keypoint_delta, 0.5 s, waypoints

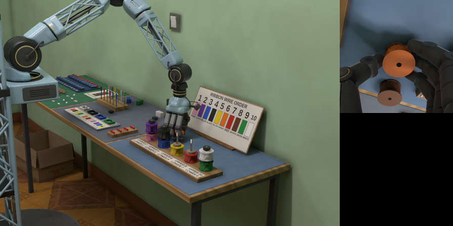R 50 790 2156, 0 100 0, -52 0 -85, 47, tips 0 -32 174, 30 27 176, 0 38 178, -30 27 176. Base. Camera 821, 0 31 95, 100 -1 0

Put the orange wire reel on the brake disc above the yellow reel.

R490411453493499489510500513t500513498i500497500m500482496r500496499 B500500500
